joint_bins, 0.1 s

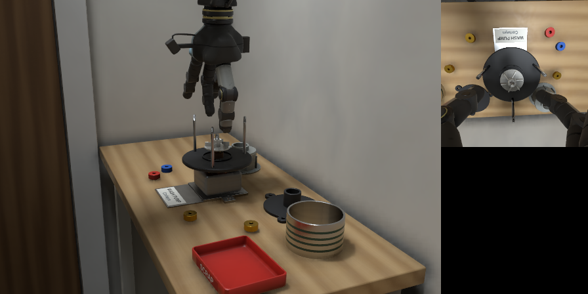R joints 12 21 7 115 0 44 -76, 627 -58 170, 1 4 -100, 34 94 4, 84, tips 0 -62 176, 30 124 157, 0 45 176, -30 122 160. Torso joints 517. Camera 51 -839 409, 57 76 -31, 80 -60 0

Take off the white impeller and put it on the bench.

128 128 128 129 128 126 128 111 128 130 128 128 128 128 128 125 124 128 128 128 128
